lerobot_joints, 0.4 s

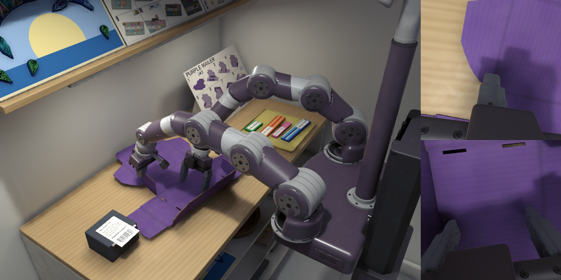R joints -22 49 20 73 35 32 -91, 511 63 33, 4 34 -94, 100 -10 1, 94. L joints -4 67 5 50 1 37 -3, 695 144 60, 35 -4 -94, -10 -99 0, 0. Torso joints 725. Base. Camera -179 894 962, 49 -67 -56, -82 -57 -3
{"right_j1.pos": -21.7, "right_j2.pos": 48.8, "right_j3.pos": 20.2, "right_j4.pos": 73.4, "right_j5.pos": 34.6, "right_j6.pos": 32.1, "right_j7.pos": -91.4, "right_grip.pos": 100, "left_j1.pos": -3.8, "left_j2.pos": 67.3, "left_j3.pos": 4.5, "left_j4.pos": 50.2, "left_j5.pos": 1.4, "left_j6.pos": 37.4, "left_j7.pos": -3.1, "left_grip.pos": 0, "t1.pos": 724.6, "forward.pos": 0.0, "left.pos": 0.0, "turn_left.pos": 0.0}

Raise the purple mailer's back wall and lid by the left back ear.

{"right_j1.pos": -23.7, "right_j2.pos": 50.9, "right_j3.pos": 20.2, "right_j4.pos": 72.1, "right_j5.pos": 35.2, "right_j6.pos": 29.9, "right_j7.pos": -87.4, "right_grip.pos": 100, "left_j1.pos": -2.9, "left_j2.pos": 66.8, "left_j3.pos": 4.6, "left_j4.pos": 50.5, "left_j5.pos": 3.5, "left_j6.pos": 37.6, "left_j7.pos": -8.3, "left_grip.pos": 0, "t1.pos": 724.7, "forward.pos": -0.1, "left.pos": 0.0, "turn_left.pos": 0.0}
